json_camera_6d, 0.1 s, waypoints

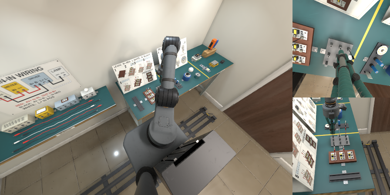R 157 -161 1045, 0 53 85, -4 -85 53, 4. Camera 892, 0 -53 -85
{"arm": {"position": [0.157, -0.161, 1.045], "rotation": [-0.999, 0.032, -0.018, -0.037, -0.847, 0.530], "gripper": 0.004}}

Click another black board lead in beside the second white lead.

{"arm": {"position": [0.158, -0.170, 1.032], "rotation": [-0.999, 0.033, -0.019, -0.038, -0.846, 0.533], "gripper": 0.000}}
